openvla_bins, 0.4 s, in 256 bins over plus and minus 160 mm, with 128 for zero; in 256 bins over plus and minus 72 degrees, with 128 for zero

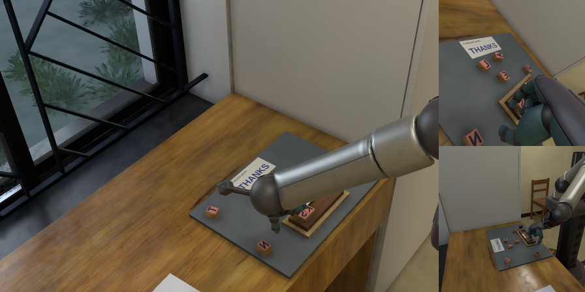R 134 163 1276, 8 73 68, 34 -66 67, 20, tips 15 22 124, 16 71 125, 7 43 74, -10 40 66, -22 39 60. Camera 1040, -6 -76 -65

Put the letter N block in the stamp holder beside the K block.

109 140 116 124 74 82 55 128 128 128 128 128 128 128 128 128 128 128 128 128 128 128
